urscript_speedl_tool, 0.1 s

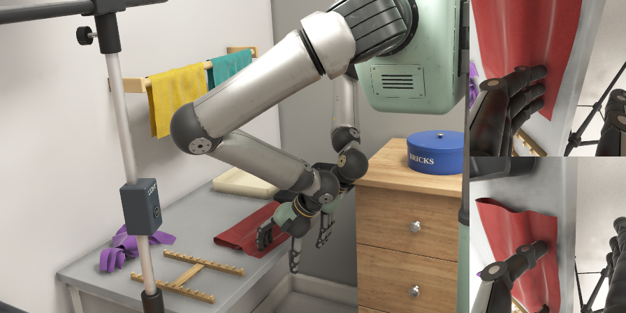R 128 623 1311, -55 76 35, 63 65 -43, 71, tips 0 -9 143, 23 81 144, 0 80 144, -23 80 144. L 31 621 1175, -54 76 35, 64 65 -41, 77, tips 0 84 141, 23 -10 147, 0 -10 147, -23 -10 147. Base. Camera 1393, -3 31 95, 100 9 0

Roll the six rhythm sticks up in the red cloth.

speedl(in_tool([-0.003, 0.002, 0.003, 0.00, 0.00, 0.00]), a=5) # right
rq_move(110) # right
set_thumb([0.000, 0.000, 0.000]) # right
set_index([0.000, 0.000, 0.000]) # right
set_middle([0.000, 0.000, 0.000]) # right
set_ring([0.000, 0.000, 0.000]) # right
speedl(in_tool([0.003, 0.007, 0.004, 0.00, 0.00, 0.00]), a=5) # left
rq_move(100) # left
set_thumb([0.000, 0.000, 0.000]) # left
set_index([0.000, 0.000, 0.000]) # left
set_middle([0.000, 0.000, 0.000]) # left
set_ring([0.000, 0.000, 0.000]) # left
set_base([0.000, 0.000, 0.00])
